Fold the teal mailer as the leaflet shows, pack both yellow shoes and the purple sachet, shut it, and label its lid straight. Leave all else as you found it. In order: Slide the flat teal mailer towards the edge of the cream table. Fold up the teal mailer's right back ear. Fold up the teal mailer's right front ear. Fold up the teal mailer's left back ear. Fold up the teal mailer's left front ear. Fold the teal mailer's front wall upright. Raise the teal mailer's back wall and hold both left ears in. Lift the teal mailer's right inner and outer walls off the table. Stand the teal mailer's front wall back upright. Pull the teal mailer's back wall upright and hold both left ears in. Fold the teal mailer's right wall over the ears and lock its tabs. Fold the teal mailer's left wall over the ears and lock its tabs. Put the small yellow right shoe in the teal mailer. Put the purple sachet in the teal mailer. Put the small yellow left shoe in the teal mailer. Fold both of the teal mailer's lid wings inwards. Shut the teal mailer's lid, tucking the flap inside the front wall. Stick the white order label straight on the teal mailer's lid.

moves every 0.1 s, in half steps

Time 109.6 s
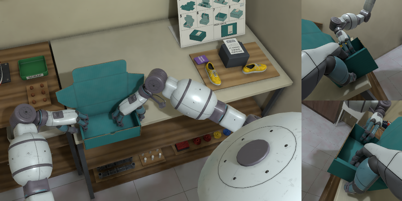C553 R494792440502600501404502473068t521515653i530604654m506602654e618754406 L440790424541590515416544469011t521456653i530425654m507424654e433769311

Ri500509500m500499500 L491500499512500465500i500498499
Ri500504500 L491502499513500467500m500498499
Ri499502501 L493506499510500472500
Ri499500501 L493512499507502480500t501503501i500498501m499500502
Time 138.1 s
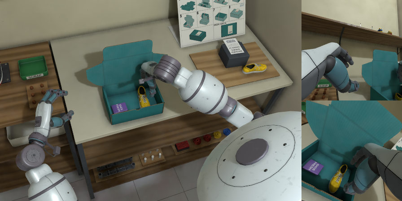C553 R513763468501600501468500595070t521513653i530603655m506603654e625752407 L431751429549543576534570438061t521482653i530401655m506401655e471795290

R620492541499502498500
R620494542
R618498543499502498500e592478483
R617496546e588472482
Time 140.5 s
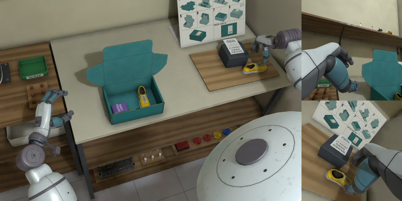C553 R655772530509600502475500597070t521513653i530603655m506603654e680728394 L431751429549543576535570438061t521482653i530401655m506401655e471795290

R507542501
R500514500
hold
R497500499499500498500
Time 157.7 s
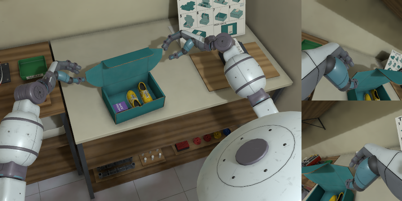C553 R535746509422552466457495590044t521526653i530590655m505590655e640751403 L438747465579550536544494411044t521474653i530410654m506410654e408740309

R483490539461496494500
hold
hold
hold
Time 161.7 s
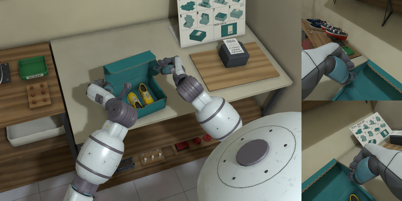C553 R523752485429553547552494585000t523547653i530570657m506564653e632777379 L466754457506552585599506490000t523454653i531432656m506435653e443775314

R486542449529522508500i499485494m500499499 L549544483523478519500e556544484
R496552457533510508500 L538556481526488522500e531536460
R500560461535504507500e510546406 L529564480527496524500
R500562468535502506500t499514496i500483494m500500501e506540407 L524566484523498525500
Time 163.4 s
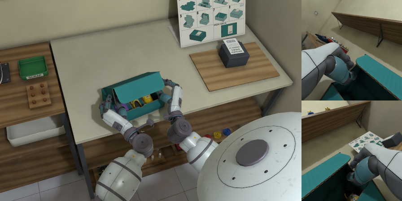C553 R525768474433522571562465570005t524545654i529577658m506564653e627795345 L474769449484521596594534508000t525453653i531429657m506436653e453785301

Rt499494500i500505499m500508501
Rt498490499i501507498m500511501
Rt499490499i501508497m500513501
Rt499490500i501508496m500513501
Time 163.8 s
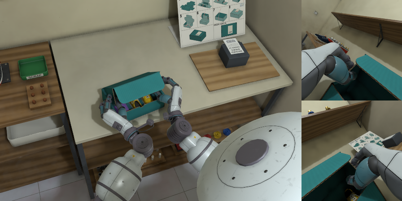C553 R524768474433523570562465570026t522535653i530585655m506577654e628795345 L474769449484521596594534508000t525453653i531429657m506436653e453785301

Rt499490500i500508496m500513500
Rt500489500i500510497m500512500
Rt500488500i500509501m500511500
Rt500488500i500507503m500511500
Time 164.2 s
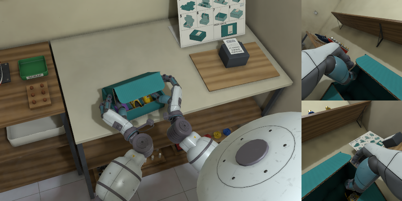C553 R524768474433523570562465570049t521524653i530595652m506591654e628795345 L474769449484521596594534508000t525453653i531429657m506436653e453785302

Rt500488500i500507503m500511500
Ri500505501m500509500
Rt500496500
hold
hold
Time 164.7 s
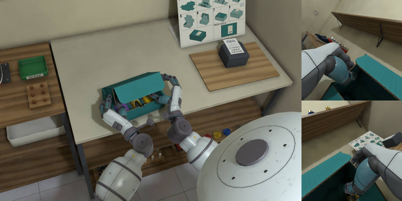C553 R524768474433523570562465570070t521513653i530603654m506603654e628795345 L474769449484521596594534508000t525453653i531429657m506436653e453785302

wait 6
R502502499
R513500488
R526500474
R551492471e552496475
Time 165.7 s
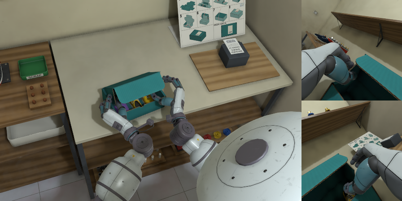C553 R528768470433523570562465571070t521512653i530603654m506603654e631795343 L474769449484521596594534508000t525453653i531429657m506436653e453785301

R572480476e574486481
R585468486499496496500e598472498
R586462494496492489500e614454517
R562458499494482474500e614440538
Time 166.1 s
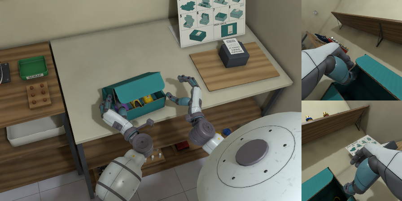C553 R545761467431528567556463574070t521512653i530603654m506603654e651789342 L474769449484521596594534508000t525453653i531429657m506436653e453785302

R530458501493472460500e603430558
R508460499490464452500e595416581
R497458499488462449500e587400599
R493460499489460444500e572392605
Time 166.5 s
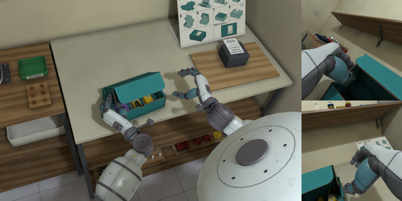C553 R547753465432557546520455587070t521512653i530603654m506603654e671772357 L474769449484521596594534508000t525453653i531429657m506436653e453785302

R494460500489460444500e550394603 Lt496488496
R491462499487462447500e524410594
R491466499487464451500e502428585
R488468498488464453500e493426585
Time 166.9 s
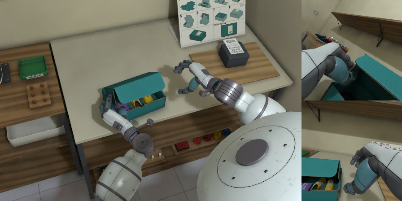C553 R546747463450584523479462590070t521512653i530603654m506603654e677754377 L474769449484521596594534508000t525453653i531429657m506436653e453785302

R487468499489466455500e487418587
R487466499489466455500
R482470498488466453500
R471472498490468452500
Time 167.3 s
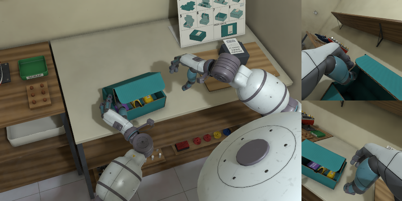C553 R544741461478597507447482583070t521512653i530603654m506603654e671737395 L474769449484521596594534508000t524453653i531429657m506436653e453785302

R455478501490476459500
R438488501489486468500
R417500503491498478500
R401510505495510487500
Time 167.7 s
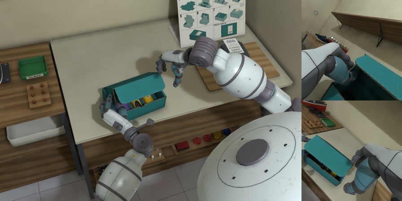C553 R533739461498600499439499579070t521512653i530603654m506603654e651732411 L474769449484521596594534508000t524453653i531429657m506436653e453785302

R391516507497518493500
R387520508499520496500
R400524510496518495500e391502524
R423532511491516493500e408496517
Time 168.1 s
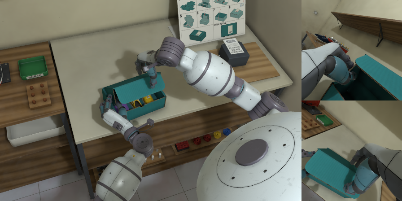C553 R510744463503600495449505586070t521512653i530603654m506603654e625733418 L474769449484521596594534508000t525453653i531429657m506436653e453785302

R453538517483510490500
R479542517476504488500
R494528511484500491500
hold
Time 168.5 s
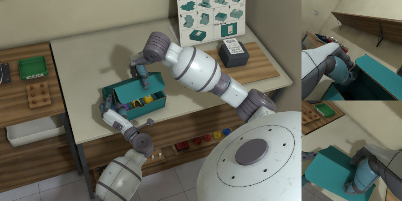C553 R504751465510598481454522586070t521512653i530603654m506603654e613732420 L474769449484521596594534508000t524453653i531429657m506436653e453785302

hold
hold
R501502502
hold
R501502502
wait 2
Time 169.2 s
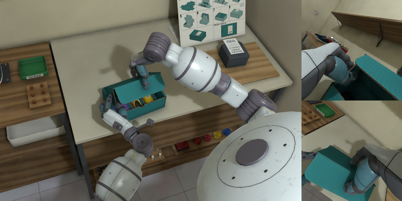C553 R504751465510598482454521586070t521512653i530603654m506603654e613732419 L474769449484521596594534508000t524453653i531429657m506436653e453785302

R501500502
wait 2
R501502502 Lt498494498i499509497
Lt501500500i500501500
R501504502501502502500 Lt500501500i500499500m500499500
hold
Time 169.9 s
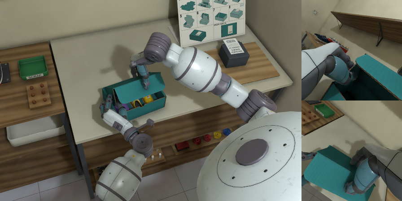C553 R505751465509598482455520587070t521512653i530603654m506603654e614733419 L474770449485522596594534507003t526454653i531427658m506435653e453785301

R502502499 Lt499501500i500500499m500498500
R502502499502500499500 Lt499501500i500500499m500498500
Lt499505500i500496499m500494500
R500502500503500501500t500501500 L501500497t498509500i499492498m500490501
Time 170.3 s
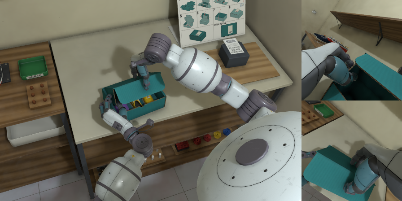C553 R505751465509598483455520587070t521512653i530603654m506603654e614733419 L474770449485523596594535506010t524457653i531424656m506431653e453785301

L503498481t498511500i499489497m500487501
R502502499 L502492462t498510500i499492498m500488501
R502502499501500502500 L489482444t498506500i500497500
R502504499503502501500 L470472430t499502500m499496501e457488442
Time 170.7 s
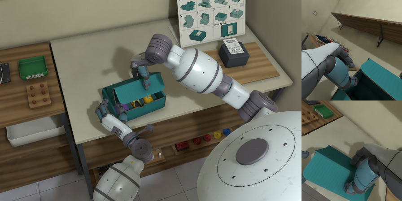C553 R505751465508598484455518587070t522513653i530603654m506603654e615733419 L474768442485523596594535506032t522469654i530415654m506418654e451786295

R502510499508502503500 L448460419t499498500e440476429
R501516497513500506500 L438456419i500501500e436468426
R502524495516500509500 L458470450e457476452
R504528494519500510500 L487490484
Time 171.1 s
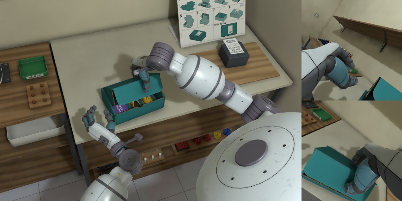C553 R505755465503600494455507589070t521513653i530603654m506603654e619737417 L463760426486523596594534506030t522467654i530416655m505417655e439780281

R504534499519500510500
R503534501517500510500
R502532499516500509500
R500532496516500509500
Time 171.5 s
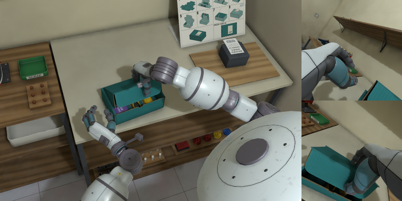C553 R505761465497600507455492589071t521512653i530603654m506604654e625742413 L463760427485523596594535506030t522467654i530416655m505417655e439780281

R503532492519500510500
R507534491522500511500
R506534489522500513500
R505532491520500512500t500503501i499501501e536526473
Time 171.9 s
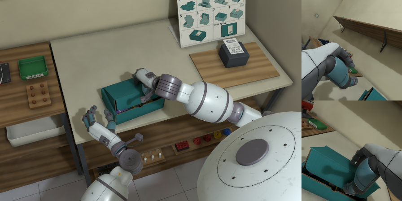C553 R506766464490597520456477587072t521512653i530603654m506604654e632749407 L463760427485523596594535506030t522467654i530416655m505417655e439780281

R504522494511498506500
Rm500498500
R499506503500500500500t500503500i500497500m500498500
Rt500505499i500495499
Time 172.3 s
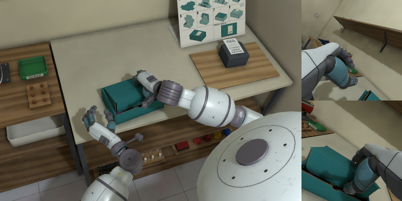C553 R506768463487596526456471585071t521512654i529603655m506604654e635751405 L463760427485523596594535506030t522467654i530416655m505417655e439780281

hold
hold
hold
Ri501498500 L500500500
L500498500
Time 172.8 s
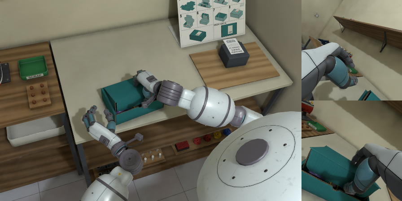C553 R506768463487596526456471585069t521513653i530602654m506604654e635751405 L463760427485523596594535506030t522467654i530416655m505417655e439780281

Rt500503500i500499500
Rt500502500
Rt500501500i500500501m500499500
Rt500501500m500500501
R499504498497500499500t500501500i501500500m500500501
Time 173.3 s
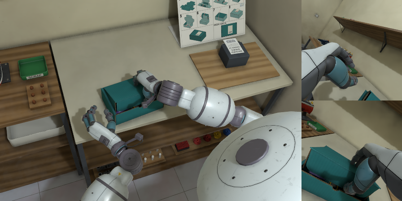C553 R506768463487596526456471585070t521513653i530603655m506604654e635751405 L463760427485523596594535506030t522467654i530416655m505417655e439780281

R498502494495502498500t500501500i500500499m500499500
R494502491492502497500t500501500m500500499
R492502490492500497500t501500500i499500500m500500499
R494502491491500495500t500499500
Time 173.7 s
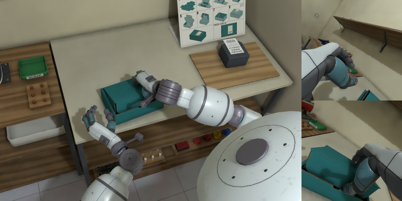C553 R506767462488596523457474586073t521511653i530604654m505606654e634750406 L463760427485523596594535506030t522467654i530416655m505417655e439780282

R496502491486500493500i500501500m501500500
R498504490481500490500t500496500i501504500m501503500
R501508491478500489500t501492500i501508500m501507500
R501514493477500490500t501490500i501512500m500511500
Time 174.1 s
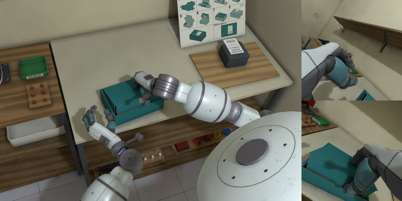C553 R506768459494599512456487589083t521507653i530610654m506611654e630749408 L463760427485523596594535506030t522467654i530416655m505417655e439780282

R501516497478500489500i500511500m500509501
R500518500481500490500t500497500i500503500m500507501
R501518502484500491500i500498500
R501516502m500502501
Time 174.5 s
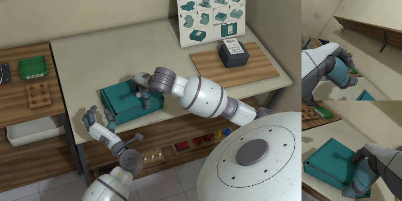C553 R506770458500600500455499589099t521500653i530618655m506620654e626747410 L463760427485523596594535506030t522467654i530416655m505417655e439780282

R501514502495500498500m500501500
R502516499m500500501
hold
Rm500499501
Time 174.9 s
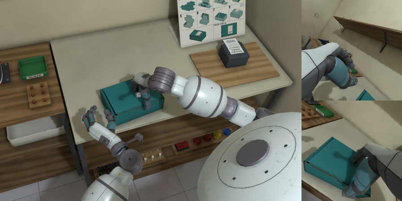C553 R506771458501600499455501589098t521500653i530616654m506620654e626747410 L464760426485523596594535506030t522467654i530416655m505417655e439780281

Rm500498501
R501514502m500497501
R499508496
R495498487m500496502e491494506
R495492476e494492507
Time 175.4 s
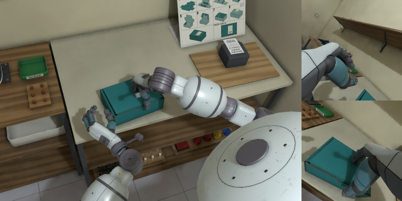C553 R506771457501600499455501589098t521500653i530616654m505620655e625747410 L464760427485523596594535506030t522467654i530416655m505417655e439780281

R501488470m500494501
R510486461m500497500
R521490451m500499499
R524498452m500501499
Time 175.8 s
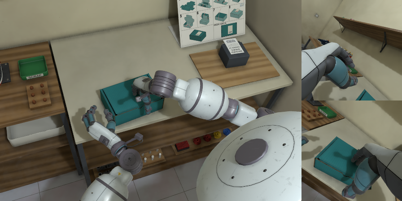C553 R507768448501600497455503589095t521500653i530616654m506615655e627748409 L463760427485523596594535506030t522467654i530416655m505417655e439780282

R521504461
R513508473
R506512487
R502516495
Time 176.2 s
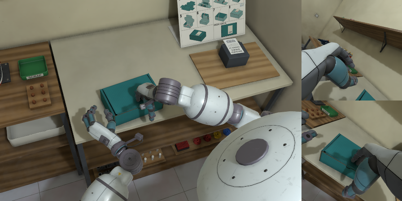C553 R511769442501600497455503589096t521500653i530616654m506616654e631750407 L463760427485523596594535506030t522467654i530416655m505417655e439780282

R503518497
R503520497 L500502500
hold
R502518499m500498501
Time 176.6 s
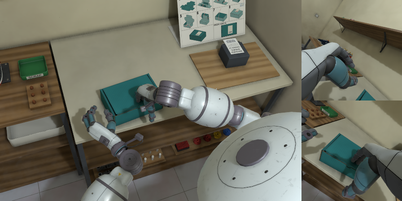C553 R511770442501600499455501589096t521500653i530616654m506618653e632750406 L464760426485523596594535506030t522467654i530416655m505417655e439780281

hold
Rm500497502
R502508499t500504500i500496500m500495501 L495500504497510510500
R502494499t500507500i500492500m500492501e495490509 L486496508495530526500
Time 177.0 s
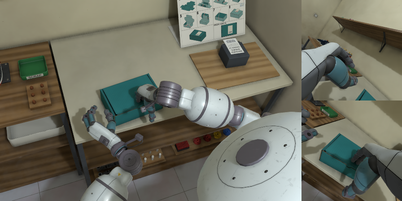C553 R511770442500600500455500589096t521500653i530616654m506618654e632750406 L464760427486523596593535505030t522467654i530416655m505417655e437779281

R501482502t500510500i500490500m500488501e494484513 L478492511493546537500
R501470504t500511500i500489500m500488500 L476490510492552540500
R504468509t500511500i500489500m500489500 L480492508492552540500e398388461
R507470519496500500500t500510500i500489500m500490500 L482490509492552540500e413390470
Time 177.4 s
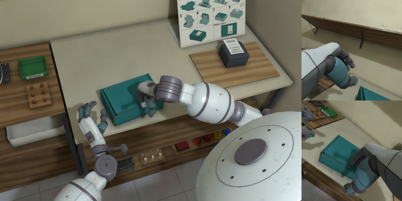C553 R511766442501600497455503589072t521512653i530603654m506605654e631747409 L461759429510527596578558475030t522467654i530417655m505417655e415759272

R510476530495500498500t500510500i500489500m500489500 L481490512492552540500e428398477
R510482541494500496500t500509500i500489500m500489500 L480490514492552540500e442412484
R509488538t500509500i500489500m500489500 L482492509494544533500
R505492524497500499500t500509500i500495500m500495500 L489496504495526519500
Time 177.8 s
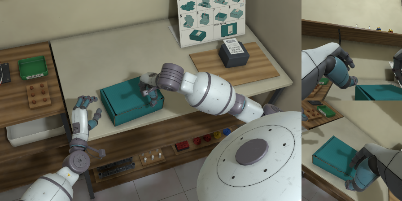C553 R513761449503600494455507589046t521524653i530589655m506591654e631743411 L458757431535538586544574449030t522467654i530417655m505417655e403741269

R504496511t500508500i500496500m500495500 L494498502497514510500
R504496509t500503500i500498500m500496500 L496496501499510507500
R504500509t500499500i500499500m500499500 L496498501499508507500
R502498510499500498500t500503499i500497499m500499499 L497498503498508505500e503502497
